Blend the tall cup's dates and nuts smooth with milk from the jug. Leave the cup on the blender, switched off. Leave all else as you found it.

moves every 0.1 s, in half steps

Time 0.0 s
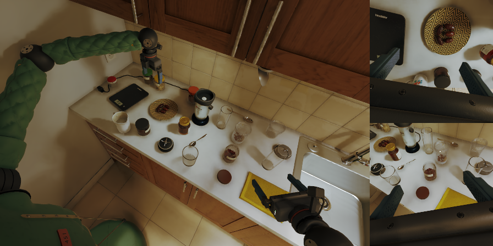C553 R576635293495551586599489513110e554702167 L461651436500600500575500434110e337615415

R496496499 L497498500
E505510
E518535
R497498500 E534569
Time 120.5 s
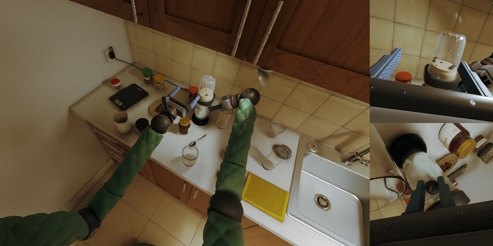C553 R543673402431568524438460433023e538653270 L510641400556485581582500443104e406701265

hold
hold
hold
hold
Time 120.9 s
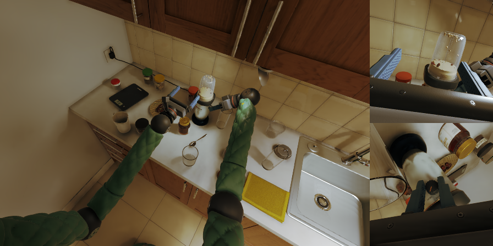C553 R543673402431568524438460433023e538653270 L510641400556485581582500443104e406701265

hold
hold
hold
hold
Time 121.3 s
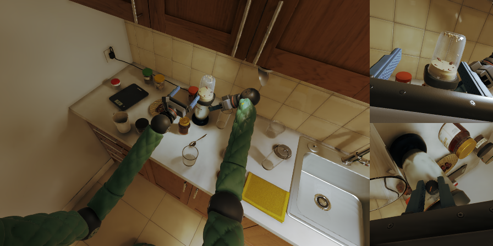C553 R543673402431568524438460433023e538653270 L510641400556485581582500443104e406701265

hold
hold
hold
hold
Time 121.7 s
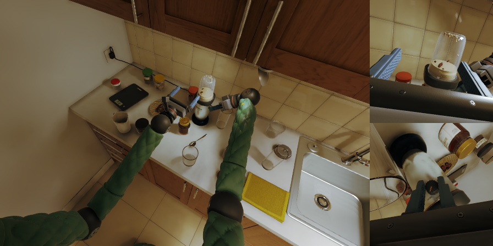C553 R543673402431568524438460433023e538653270 L510641400556485581582500443104e406701265

hold
hold
hold
hold
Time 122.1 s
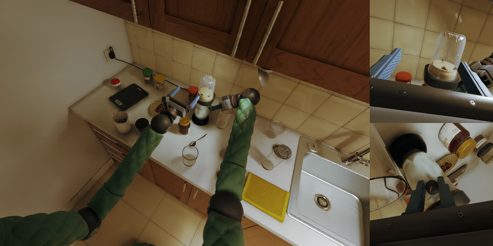C553 R543673402431568524438460433023e538653270 L510641400556485581582500443104e406701265

hold
hold
hold
hold
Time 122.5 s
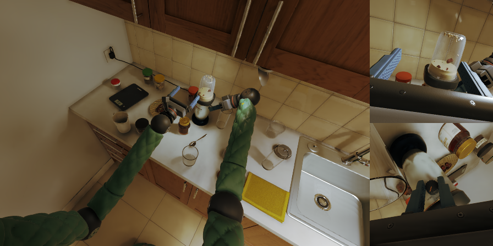C553 R543673402431568524438460433023e538653270 L510641400556485581582500443104e406701265

hold
hold
hold
hold
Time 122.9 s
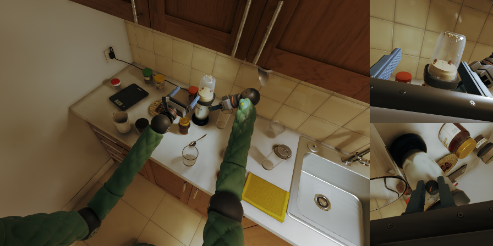C553 R543673402431568524438460433023e538653270 L510641400556485581582500443104e406701265

hold
hold
hold
hold
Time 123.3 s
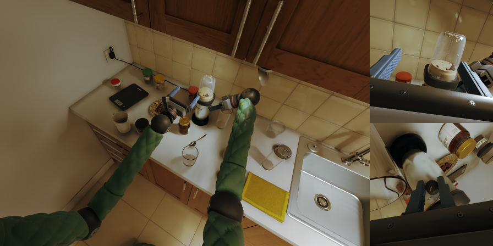C553 R543673402431568524438460433023e538653270 L510641400556485581582500443104e406701265

hold
hold
hold
hold
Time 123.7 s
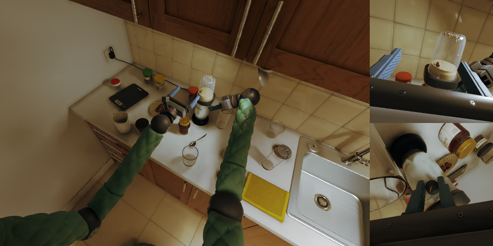C553 R543673402431568524438460433023e538653270 L510641400556485581582500443104e406701265

hold
hold
hold
hold
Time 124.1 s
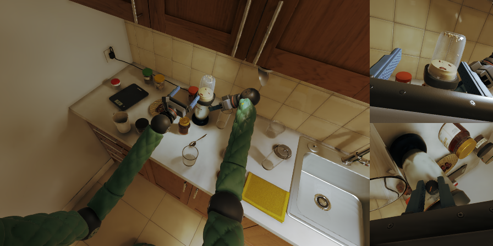C553 R543673402431568524438460433023e538653270 L510641400556485581582500443104e406701265

hold
hold
hold
hold
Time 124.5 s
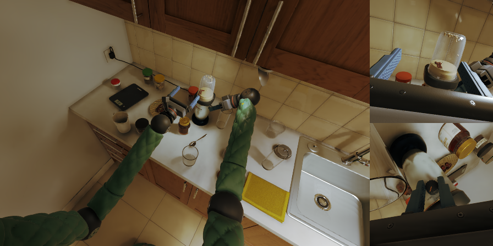C553 R543673402431568524438460433023e538653270 L510641400556485581582500443104e406701265

hold
hold
hold
hold
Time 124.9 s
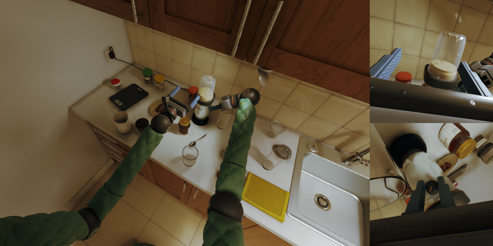C553 R543673402431568524438460433023e538653270 L510641400556485581582500443104e406701265

hold
hold
hold
hold
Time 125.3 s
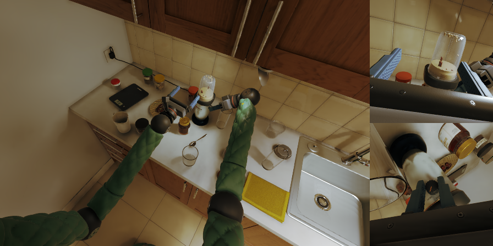C553 R543673402431568524438460433023e538653270 L510641400556485581582500443104e406701265

hold
hold
hold
hold
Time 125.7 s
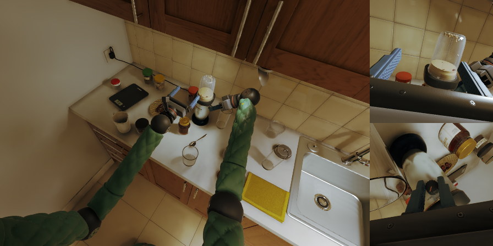C553 R543673402431568524438460433023e538653270 L510641400556485581582500443104e406701265

hold
hold
hold
hold
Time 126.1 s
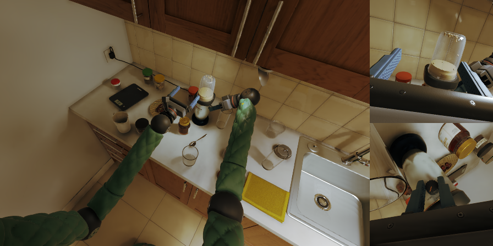C553 R543673402431568524438460433023e538653270 L510641400556485581582500443104e406701265

hold
hold
hold
hold
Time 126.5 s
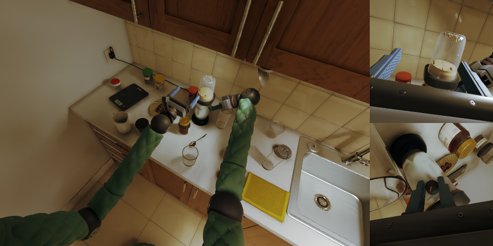C553 R543673402431568524438460433023e538653270 L510641400556485581582500443104e406701265

hold
hold
hold
hold
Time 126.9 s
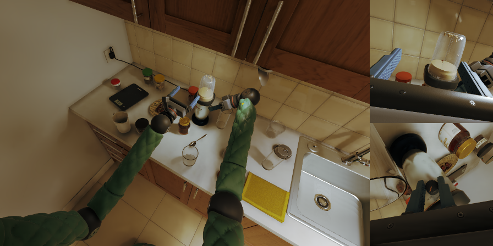C553 R543673402431568524438460433023e538653270 L510641400556485581582500443104e406701265

hold
hold
hold
hold
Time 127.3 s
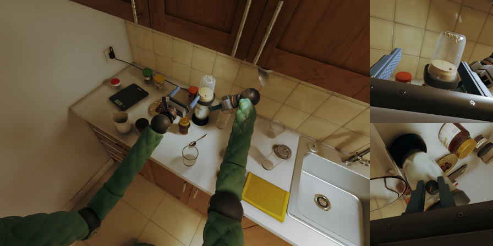C553 R543673402431568524438460433023e538653270 L510641400556485581582500443104e406701265

hold
hold
hold
hold
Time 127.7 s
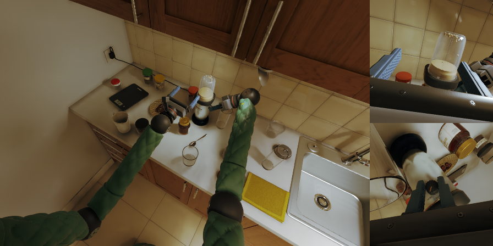C553 R543673402431568524438460433023e538653270 L510641400556485581582500443104e406701265

hold
hold
hold
hold
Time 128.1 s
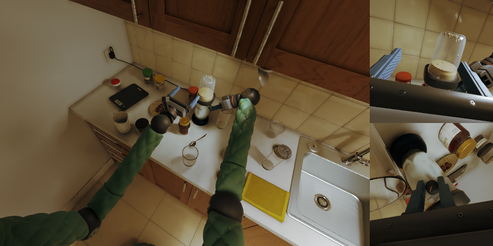C553 R543673402431568524438460433023e538653270 L510641400556485581582500443104e406701265

hold
hold
hold
hold
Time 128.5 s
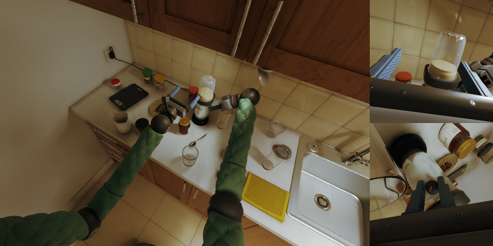C553 R543673402431568524438460433023e538653270 L510641400556485581582500443104e406701265

hold
hold
hold
hold
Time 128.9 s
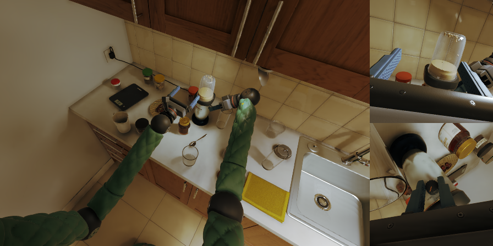C553 R543673402431568524438460433023e538653270 L510641400556485581582500443104e406701265

hold
hold
hold
hold
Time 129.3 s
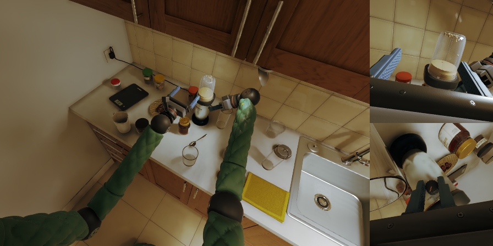C553 R543673402431568524438460433023e538653270 L510641400556485581582500443104e406701265

hold
hold
hold
hold
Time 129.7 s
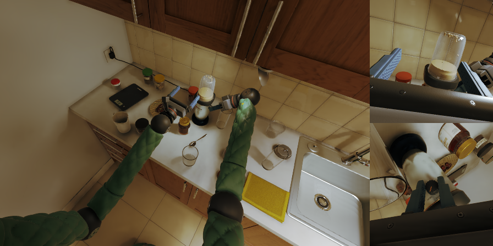C553 R543673402431568524438460433023e538653270 L510641400556485581582500443104e406701265

hold
hold
hold
hold
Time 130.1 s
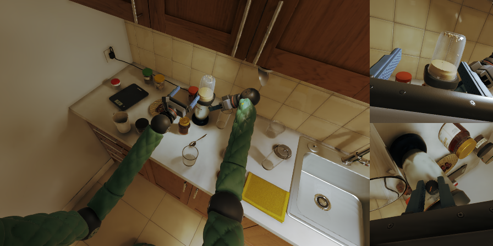C553 R543673402431568524438460433023e538653270 L510641400556485581582500443104e406701265

hold
hold
hold
hold
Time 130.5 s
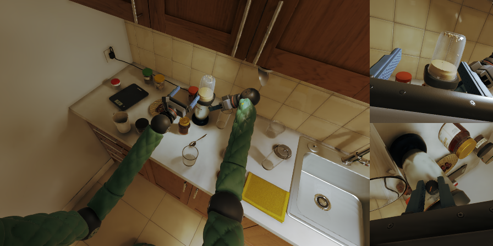C553 R543673402431568524438460433023e538653270 L510641400556485581582500443104e406701265

hold
hold
hold
hold
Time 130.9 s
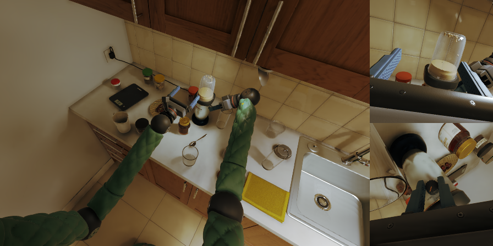C553 R543673402431568524438460433023e538653270 L510641400556485581582500443104e406701265

hold
hold
hold
hold
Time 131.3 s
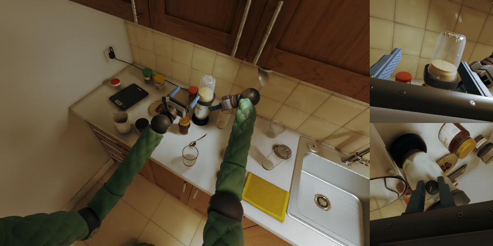C553 R543673402431568524438460433023e538653270 L510641400556485581582500443104e406701265

hold
hold
hold
hold
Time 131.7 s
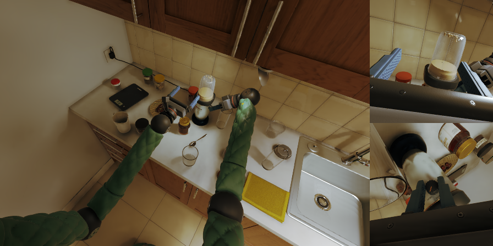C553 R543673402431568524438460433023e538653270 L510641400556485581582500443104e406701265

hold
hold
hold
hold
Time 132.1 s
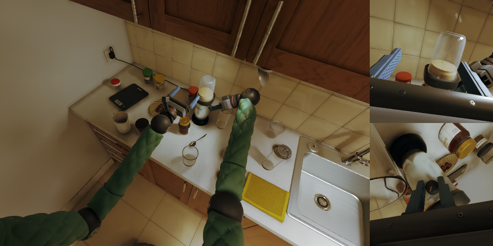C553 R543673402431568524438460433023e538653270 L510641400556485581582500443104e406701265

hold
hold
hold
hold
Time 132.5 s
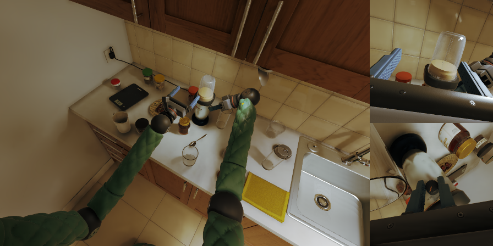C553 R543673402431568524438460433023e538653270 L510641400556485581582500443104e406701265

hold
hold
hold
hold
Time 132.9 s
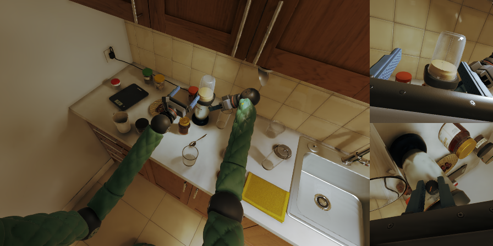C553 R543673402431568524438460433023e538653270 L510641400556485581582500443104e406701265

hold
hold
hold
hold
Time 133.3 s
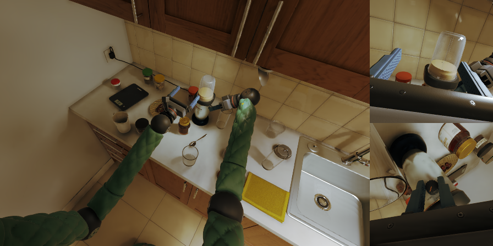C553 R543673402431568524438460433023e538653270 L510641400556485581582500443104e406701265

hold
hold
hold
hold
